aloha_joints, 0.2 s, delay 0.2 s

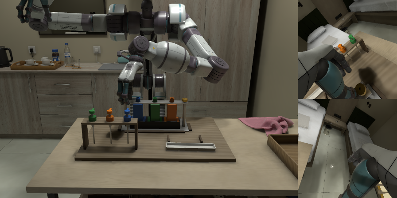R joints 110 88 -52 121 -103 99 -128, 529 -507 523, 0 0 -100, 91 -42 0, 119, tips 21 -14 152, 30 130 154, 6 130 155. L joints 80 23 -63 109 34 -90 54, 692 -76 175, -1 0 -100, -97 25 1, 45, tips 22 -20 155, 33 -85 155, 9 -85 154. Torso joints 485. Base. Camera 1794 44 535, -95 -2 -31, -2 100 0
[1.389, 0.400, -1.105, 1.909, 0.585, -1.569, 0.951, 0.38, 0.022, -0.020, 0.155, 0.033, -0.085, 0.155, 0.009, -0.085, 0.154, 1.918, 1.540, -0.904, 2.117, -1.789, 1.734, -2.238, 1.00, 0.021, -0.014, 0.152, 0.030, 0.130, 0.154, 0.006, 0.130, 0.155, 0.485, 0.000, 0.000, 0.000]

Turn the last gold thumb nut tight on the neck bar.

[1.386, 0.323, -1.134, 1.903, 0.529, -1.608, 0.989, 0.34, 0.012, -0.026, 0.153, 0.033, -0.085, 0.155, 0.009, -0.086, 0.154, 1.920, 1.543, -0.902, 2.118, -1.786, 1.735, -2.239, 1.00, 0.021, -0.014, 0.152, 0.030, 0.130, 0.154, 0.006, 0.130, 0.155, 0.485, 0.001, 0.000, 0.001]
